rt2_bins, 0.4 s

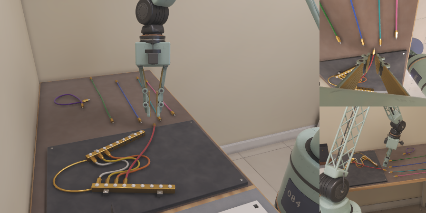R 482 -404 73, 7 27 -96, -95 30 1, 20. Base. Camera 751 384 547, -31 -82 -48, -94 34 2

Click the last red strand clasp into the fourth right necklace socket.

0 125 131 107 171 114 125 226 128 128 128
